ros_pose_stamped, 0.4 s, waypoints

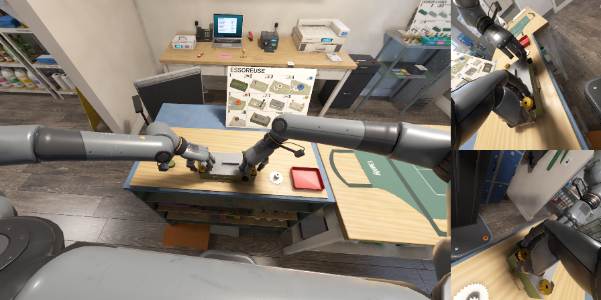R 452 -70 85, -1 -1 -100, -46 89 0, 33, tips 17 22 124, 26 71 124, 6 71 125, -13 40 67. L 442 137 83, 0 0 -100, -27 96 0, 34, tips 17 -22 123, 26 -72 125, 6 -72 125, -13 -40 66. Base. Head 6 53. Camera 124 8 644, 60 6 -80, 10 -99 0
right_pose: {position: {x: 0.4519, y: -0.0695, z: 0.0852}, orientation: {x: 0.237, y: -0.972, z: 0.003, w: 0.005}}
right_gripper: {position: 0.0332}
right_thumb: {thumb_x: 0.0171, thumb_y: 0.0215, thumb_z: 0.1240}
right_index: {index_x: 0.0257, index_y: 0.0712, index_z: 0.1244}
right_middle: {middle_x: 0.0056, middle_y: 0.0714, middle_z: 0.1247}
right_ring: {ring_x: -0.0131, ring_y: 0.0403, ring_z: 0.0667}
left_pose: {position: {x: 0.4421, y: 0.1365, z: 0.0829}, orientation: {x: -0.139, y: 0.990, z: 0.001, w: 0.002}}
left_gripper: {position: 0.0336}
left_thumb: {thumb_x: 0.0166, thumb_y: -0.0218, thumb_z: 0.1233}
left_index: {index_x: 0.0258, index_y: -0.0719, index_z: 0.1250}
left_middle: {middle_x: 0.0056, middle_y: -0.0717, middle_z: 0.1248}
left_ring: {ring_x: -0.0131, ring_y: -0.0399, ring_z: 0.0661}
base: {forward: 0.0000, left: 0.0000, turn_left: 0.000}
head: {pan: 0.105, tilt: 0.927}

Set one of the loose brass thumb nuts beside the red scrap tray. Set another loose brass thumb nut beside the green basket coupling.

right_pose: {position: {x: 0.4519, y: -0.0692, z: 0.0856}, orientation: {x: -0.048, y: -0.999, z: 0.005, w: 0.000}}
right_thumb: {thumb_x: 0.0172, thumb_y: 0.0216, thumb_z: 0.1240}
right_index: {index_x: 0.0258, index_y: 0.0712, index_z: 0.1244}
right_middle: {middle_x: 0.0056, middle_y: 0.0706, middle_z: 0.1246}
right_ring: {ring_x: -0.0133, ring_y: 0.0404, ring_z: 0.0662}
left_pose: {position: {x: 0.4424, y: 0.1357, z: 0.0838}, orientation: {x: 0.152, y: 0.988, z: 0.001, w: -0.001}}
left_thumb: {thumb_x: 0.0166, thumb_y: -0.0219, thumb_z: 0.1233}
left_index: {index_x: 0.0261, index_y: -0.0728, index_z: 0.1249}
left_middle: {middle_x: 0.0056, middle_y: -0.0718, middle_z: 0.1248}
left_ring: {ring_x: -0.0131, ring_y: -0.0399, ring_z: 0.0671}
